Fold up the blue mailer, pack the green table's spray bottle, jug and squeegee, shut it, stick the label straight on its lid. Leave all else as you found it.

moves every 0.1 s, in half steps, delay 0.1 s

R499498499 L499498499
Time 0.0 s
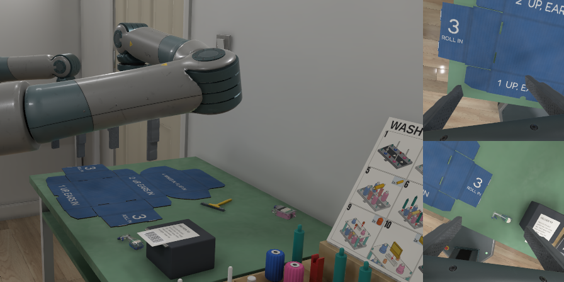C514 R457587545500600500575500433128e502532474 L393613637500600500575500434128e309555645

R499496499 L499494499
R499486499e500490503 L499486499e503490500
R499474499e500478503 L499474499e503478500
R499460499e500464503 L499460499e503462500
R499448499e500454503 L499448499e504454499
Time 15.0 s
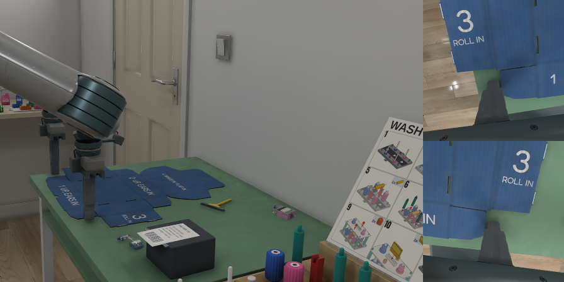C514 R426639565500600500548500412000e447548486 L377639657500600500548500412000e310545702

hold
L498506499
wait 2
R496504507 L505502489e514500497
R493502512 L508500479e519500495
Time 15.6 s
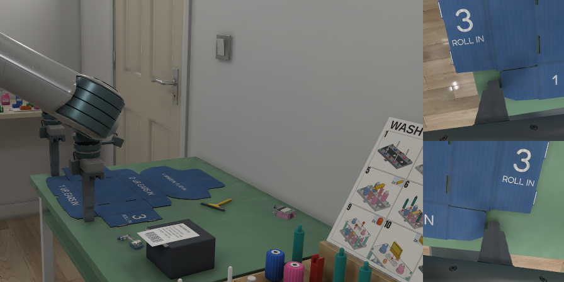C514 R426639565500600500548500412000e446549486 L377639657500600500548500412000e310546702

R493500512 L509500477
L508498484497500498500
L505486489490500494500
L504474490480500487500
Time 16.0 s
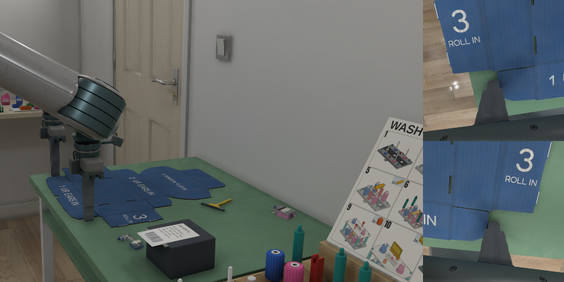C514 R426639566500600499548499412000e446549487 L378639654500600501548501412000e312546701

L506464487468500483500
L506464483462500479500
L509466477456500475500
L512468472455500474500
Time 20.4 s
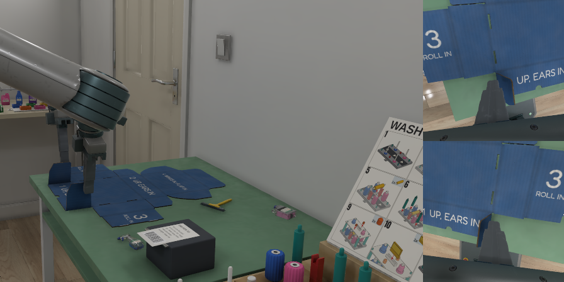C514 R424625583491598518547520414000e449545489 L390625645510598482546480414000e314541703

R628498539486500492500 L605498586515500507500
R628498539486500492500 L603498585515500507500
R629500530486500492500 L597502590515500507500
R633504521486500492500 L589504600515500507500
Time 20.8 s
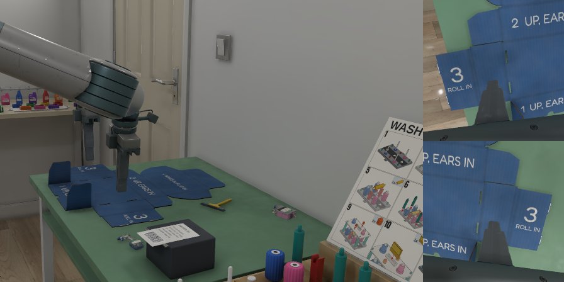C514 R446626589494599510547511413000e451541499 L407625660505599489547488413000e327538699

R635508510487500490500e504484566 L581510609516500505500
R628512502487500490500 L570512607516500505500
R591508497 L548508579
L525502544
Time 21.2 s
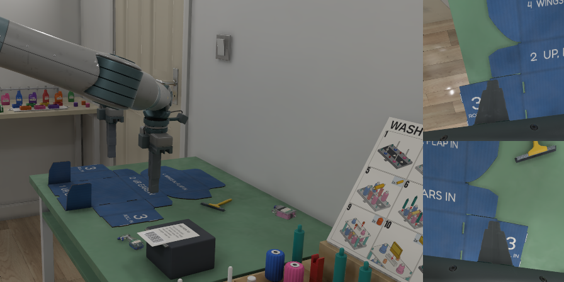C514 R468627591498600502548503412000e452538509 L422627677501600497547497412000e339537693

hold
R501498498 L501498503503500499500
hold
L498500499
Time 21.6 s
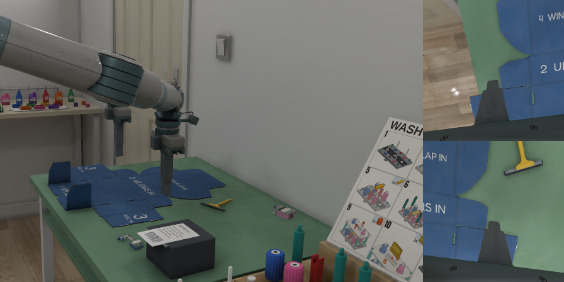C514 R474628591500600500548500412000e452538512 L425627683500600500547500412000e342537691

R500514500 L498516499
R500540500 L497542498500498500500e512520484
R500560500 L498560496
R502564501500498500500 L498564496
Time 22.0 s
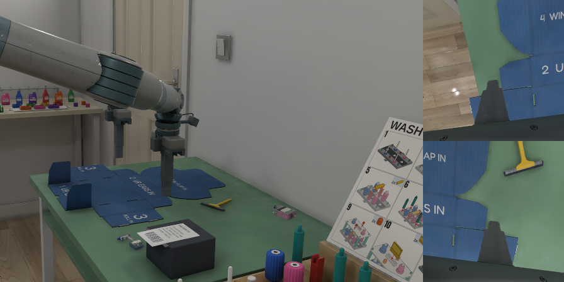C514 R475630591500600500548500412000e451539512 L425630683500600500548500412000e343538690

R501550503 L500550493
R496528507 L503530483
R492510509 L508510479
hold
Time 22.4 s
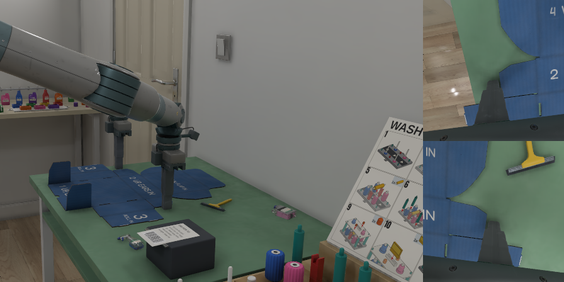C514 R475639591500600500548500412000e449544515 L425639682500600500548500412000e345542687

L504494490495500497500
L502480492486500492500
L505470489473500486500
L507464485465500481500
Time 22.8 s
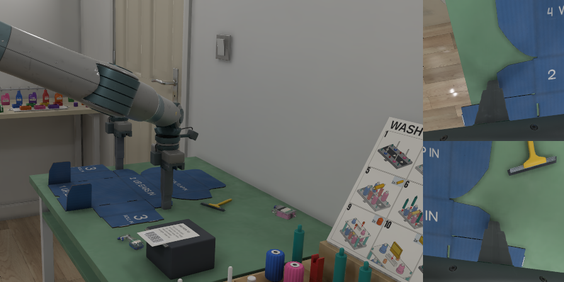C514 R475639592500600499548499412000e449544515 L426639680501600498548498412000e345543687

L510464480458500477500
L512466477456500475500
L514468469455500474500
L518472464455500474500
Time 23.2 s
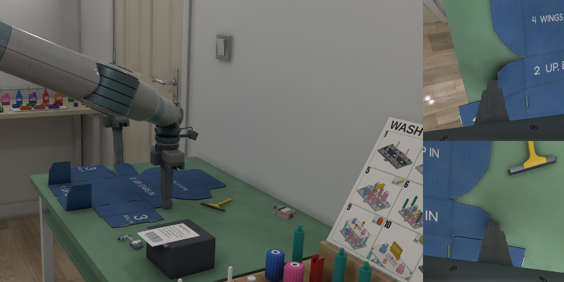C514 R475639592501600499548499412000e449544516 L427633679512597478547475415000e336544692

L525470447462500479500e486524496
L536470430
L545472420491500495500
L548486410502500501500
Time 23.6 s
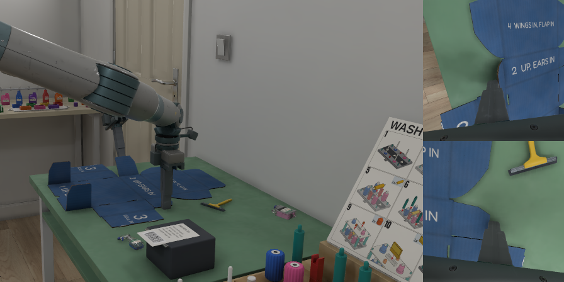C514 R475639592500600499548499412000e449544516 L431629672523588458542452423000e333548692

L547514412513500506500
L541540422523500512500
L531554439528500515500
L520556460525500513500
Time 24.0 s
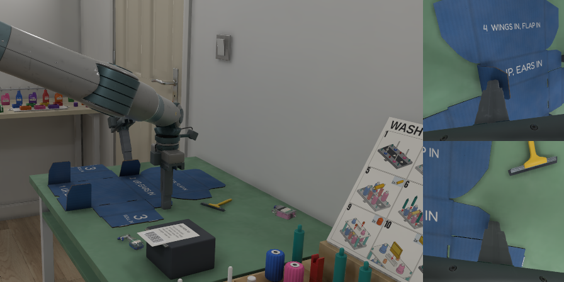C514 R475639592500600500548499412000e449544516 L438630658521590462543457421000e341548687

R495500504 L509542477516500508500
R493500507 L504526490
R492500509 Le515498488
hold
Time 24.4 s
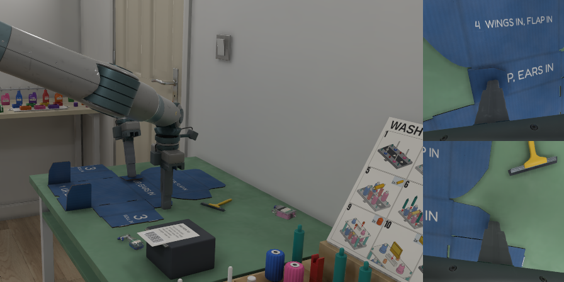C514 R475639592500600499548499412000e449544516 L441637653515595473546469417000e349549680

R494494510507500504500
R493480512515500509500
R491470515527500514500
R488462519537500520500
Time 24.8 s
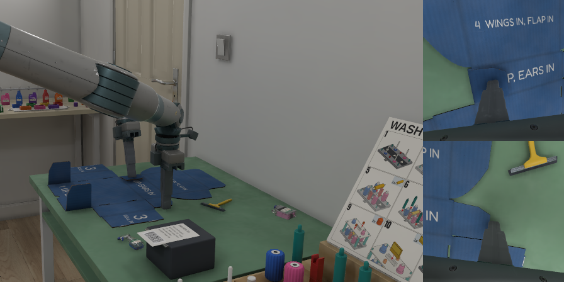C514 R474638592499600501548501412000e449544515 L441637653515595473546470416000e350548680

R485464524542500523500
R482466529545500526500e495516440
R479470534546498524500e491522450 L499508494498500499500
R476474539546498524500e487530459
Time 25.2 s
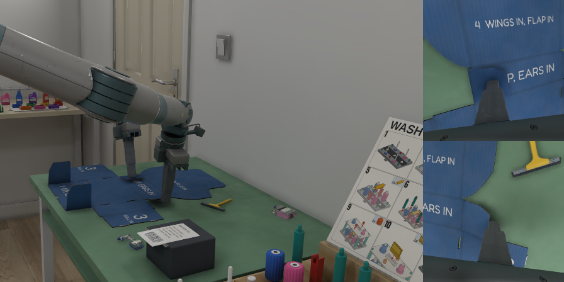C514 R474633594488597521546524415000e449545504 L441637653515595474546470416000e350548680

R467472553539500521500e487530483
R455472573527500514500e492522514
R453474584e497510543
R449484591500500500500
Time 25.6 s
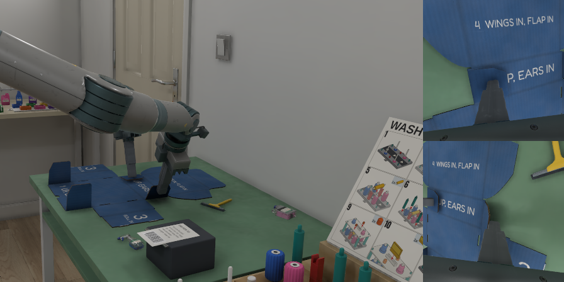C514 R469629601477588541542547423000e448549500 L441637653515595474546470416000e350548680

R449510586490500494500
R453538579477500488500
R465554561472500485500
R476556542474500484500
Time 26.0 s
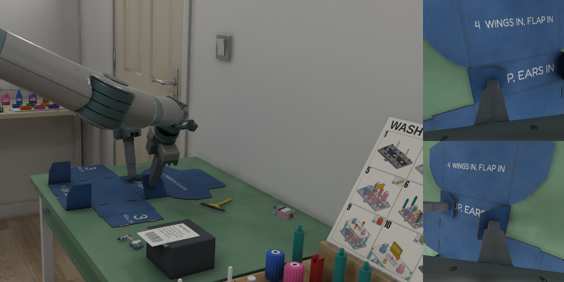C514 R462629616479590538543544421000e447549512 L441637653515595474546470417000e350548680

R486542522483500489500
R493524507
R504490490498500496500 L494492501503508499500
R515450472501500494500e521468466 L488466512507524500500
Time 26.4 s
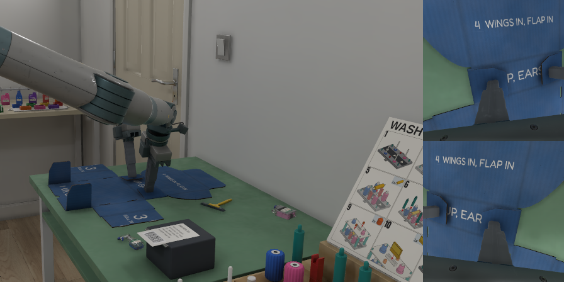C514 R459636621485595527546531417000e445550524 L441637653515595473546469417000e350548680

R528428440503502483500 L480444528510538499500
R536428407503504472500 L471430548513544498500
R510456393504506463500 L457442558514546499500
R465484401504506460500 L443462561514548499500
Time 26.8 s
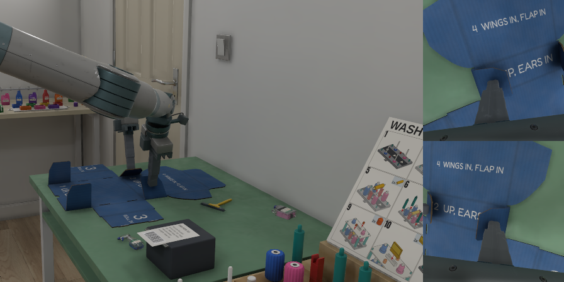C514 R463628613493596528547528416000e450544513 L439630657511596476531474409000e349543683

R419500422506506459523 L432482545513548501500
R390508446506506459500 L422494516513548501500
R378510462506506459523 L417502482514548499510e465486530
R372510471506506459500 L417504456514548499500
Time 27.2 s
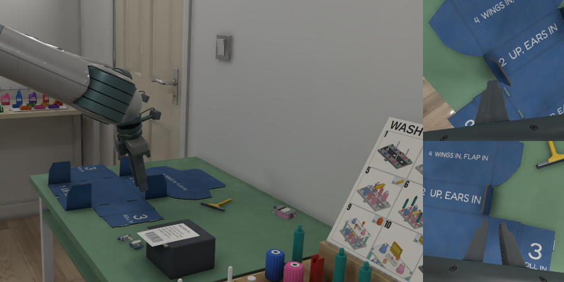C514 R454627599517594530550518415023e449545496 L429626665506598482505481402000e343539690

R375508467506506459500e466574517 L433508437514550499531
R378506458506506459500e460580522 L458510423513548501500
R386504453505506461500e455584524 L486514412513548501531
R395506449506506464500e450586523 L507516408516548501500
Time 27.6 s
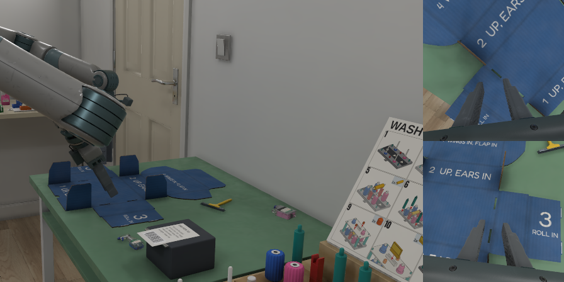C514 R433629593539586532550509414035e444556497 L418627656502599489477490403039e340537693

R406504451507504466500e449580525 L517524412514548499509
R415504455504504470500e449574525 L518540422514544499500
R435500465503504476500e458558523 L514552438510536499500
R460500480 L510556461
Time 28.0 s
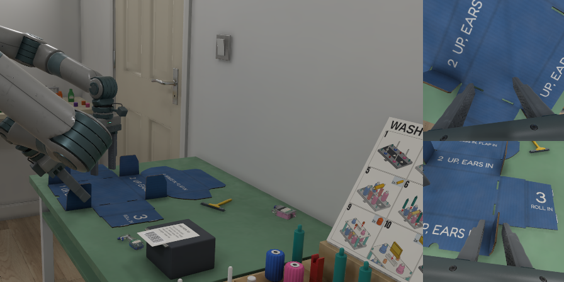C514 R417630585556576534549502413035e436570500 L420631642500600497452498412077e349539685

R482498491 L504546482503510499500
hold
hold
L498508499
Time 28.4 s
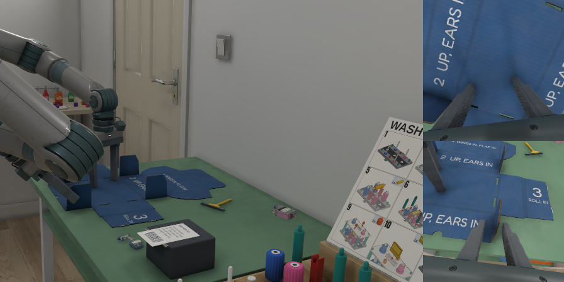C514 R412630582561572533548500412035e432575502 L421638637500600500444500417077e353543680

hold
R500500500
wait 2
R500500500
R500502500
hold
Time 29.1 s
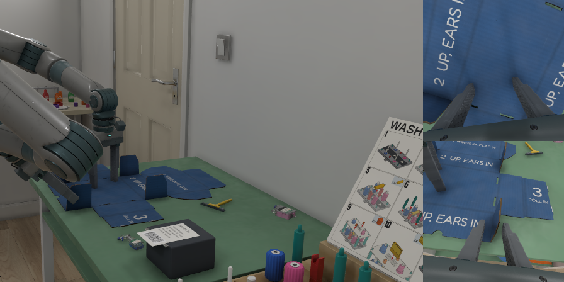C514 R412630582561572533548500412035e432575502 L421638637500600500444500417077e353543680

R500500500
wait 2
R497498501501500498479
R495498504501502498465
R493498503
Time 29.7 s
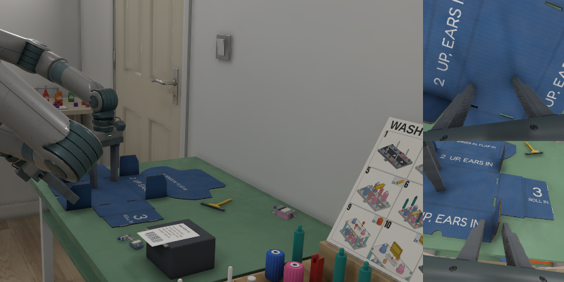C514 R412630582561572533548500412031e432575502 L421638637500600500444500417077e354543680

hold
hold
R498498503500500504500
R501492506493500515500
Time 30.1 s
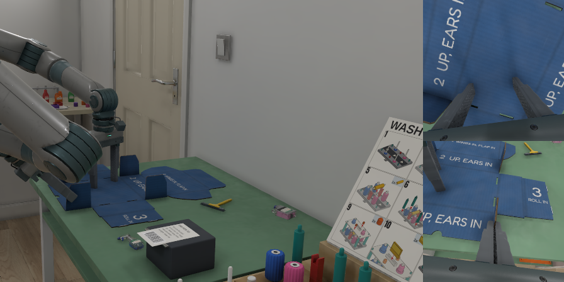C514 R412630582562572533547499412002e431576503 L421638637500600500444500417077e354543680

R506486509487500529500
R510482511480500540500e539448501
R513482510478500543500e542442500
R516482512478500543500e541442502
